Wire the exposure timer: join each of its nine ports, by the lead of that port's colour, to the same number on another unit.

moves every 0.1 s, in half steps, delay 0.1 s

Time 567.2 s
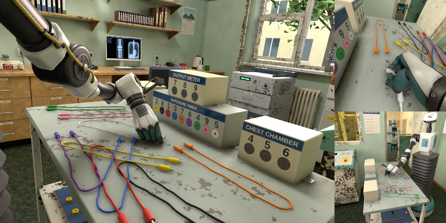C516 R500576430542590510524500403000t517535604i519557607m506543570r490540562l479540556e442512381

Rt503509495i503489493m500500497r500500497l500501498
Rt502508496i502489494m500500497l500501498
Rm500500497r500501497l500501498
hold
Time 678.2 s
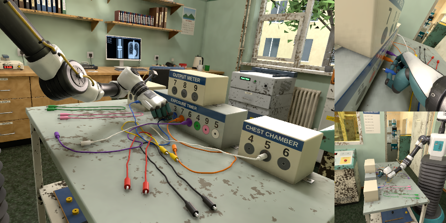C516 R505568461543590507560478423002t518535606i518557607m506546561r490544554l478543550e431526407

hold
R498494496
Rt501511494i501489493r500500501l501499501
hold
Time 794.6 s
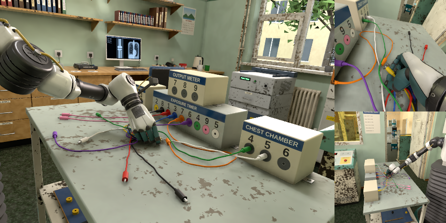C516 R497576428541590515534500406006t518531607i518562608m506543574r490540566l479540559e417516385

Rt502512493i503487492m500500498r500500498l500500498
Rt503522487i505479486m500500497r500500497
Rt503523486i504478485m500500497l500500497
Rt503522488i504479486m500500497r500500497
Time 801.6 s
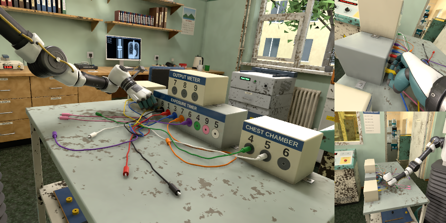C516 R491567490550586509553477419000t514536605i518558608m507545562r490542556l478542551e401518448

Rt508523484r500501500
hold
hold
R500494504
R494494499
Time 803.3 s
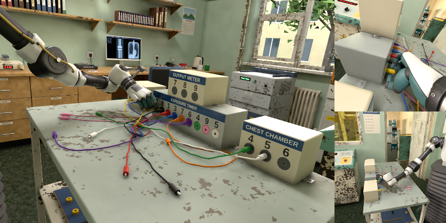C516 R491566490550586509553477418011t516529606i517566608m507544566r490541559l478540553e400519448

Ri500499500m500500505l500500503
Rr500500502l500500502
Rr500500502l500500502
Rr500500502
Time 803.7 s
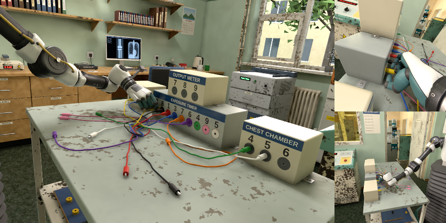C516 R490566490550586509553477418011t517529606i517566607m507543573r490541563l478540557e400519447

R496492498r500500502
R494488497
R486474495500496500500
R476460494502494500500
R461450489502488500500
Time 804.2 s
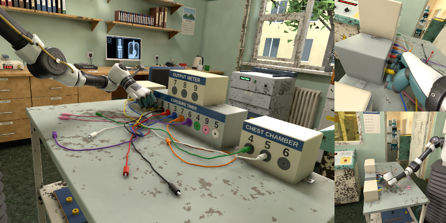C516 R490565490550586509554477419010t517529606i517566607m507543574r490540566l479539559e400520446

R451446486502482502500
R442456479504474504500
R436474476505462506500
R426492472505450506500
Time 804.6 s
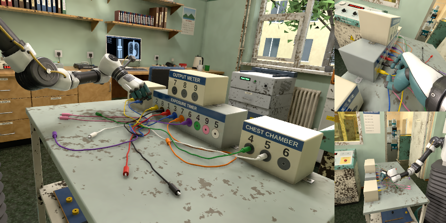C516 R481555488547587516563480425010t517529606i517566607m507543574r490540566l479539559e397529433

R419498467505440508500
R413496464505436510500
R413494466503436512500
R412496468503436512500
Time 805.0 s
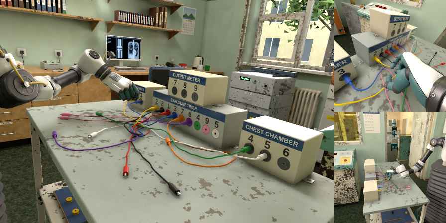C516 R465555482532588535588486454010t517529606i517566607m507543574r490540566l479539559e394535406

R412504470501434512500
R414514473501436512500
R422532475499442512500
R435546480499452510500
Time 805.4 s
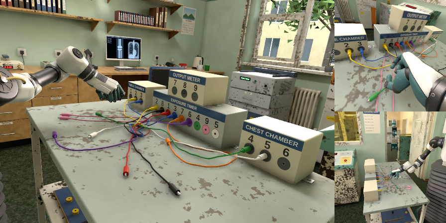C516 R447557476507590544600494496010t517529606i517566607m507543574r490540566l479539559e398528379

R453546488499464508500
R468534493499474506500
R484518499
hold
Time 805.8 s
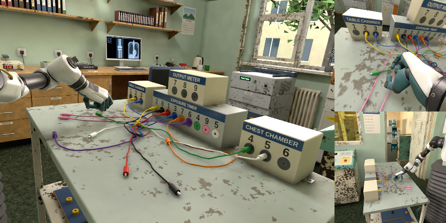C516 R436564473491590543598499522010t517529606i517566607m507543574r490540566l479539559e399522367

hold
hold
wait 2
R498498504
hold
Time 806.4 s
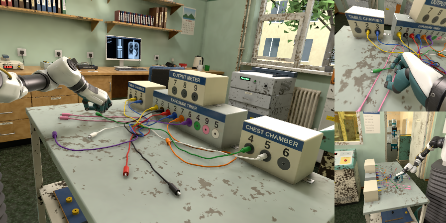C516 R435566473489590543597500525010t517529606i517566607m507543574r490540566l479539559e398522367

R498500504
hold
R500498502
hold
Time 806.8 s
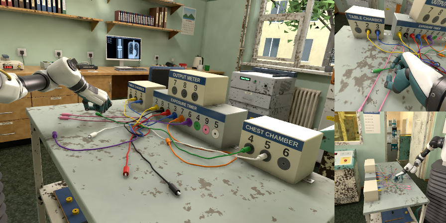C516 R435566473489590543597500525010t517529606i517566607m507543574r490540566l479539559e398522367

R497502510500498500500t500496500i500503500
R492510527500496500500
R488516541500494500500
R486522551500492498500
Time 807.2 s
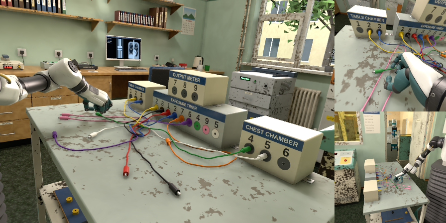C516 R435567475488590542597500526014t517526606i517568607m507543574r490540566l479539559e396525369

R488526545500492498500
R491528533
R494524518
R497518508
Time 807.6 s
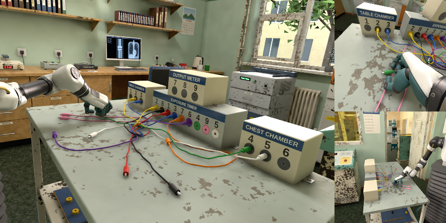C516 R433573484487590542595499531016t517525606i517569607m507543574r490540566l479539559e387533379

R498510504
hold
hold
hold
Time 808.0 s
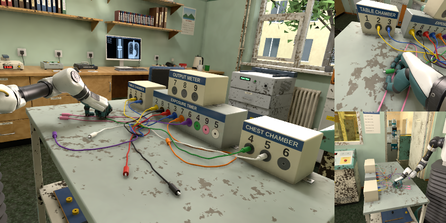C516 R432576484487590542595499531016t517525606i517569607m507543574r490540566l479539559e385535381

hold
hold
R498498500
hold
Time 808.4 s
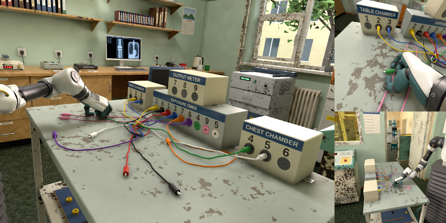C516 R432576484487590542595499531016t517525606i517569607m507543574r490540566l479539559e385535381

hold
hold
hold
Rt500505500i500496500
hold
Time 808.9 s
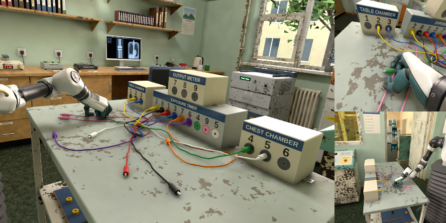C516 R432576484487590542595499531016t517525606i517569607m507543574r490540566l479539559e385535381

Ri500496500
Ri500496500
Rt500501500i500496500
Rt500497500i501495500
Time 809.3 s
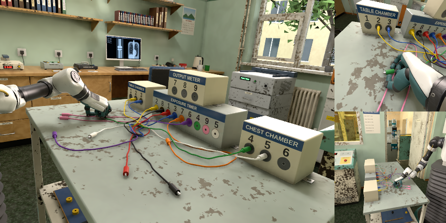C516 R432576484487590542595499531009t517530606i518564607m507543574r490540566l479539559e385535381

Rt501502499i501496499
Rt501512495i502489494m500500498r500500498l500500498
Rt502514494i502489494m500500497r500500497l501500497
Rt501511496m500500497
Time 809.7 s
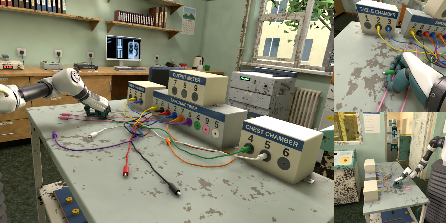C516 R432576484487590542595499531004t518532605i519559606m507543573r490540565l479539559e385535381

Ri502491496m500500497r500500497l501501498
Rm500500497r500500497l500500498
Rt501510495i502489495m500500497l500500498
Rt500511495m500500497r500500497l500500498
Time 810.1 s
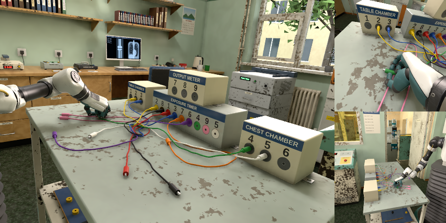C516 R432576484487590542595499531001t518535606i519559607m507543570r490540562l479540556e385535381

hold
Rm500500497r500501497l500501498
R498494502
R500472500498502502500
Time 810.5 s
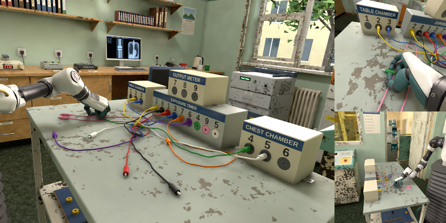C516 R432576484487590542595499531001t518535606i520558608m507543567r490540559l479540554e385535381

R506446499498508504500t501511494i500489493m500501498r499501499l500501498
R529432492499526510500
R554436484499544516500
R578448479500558522500m500501499r500501499
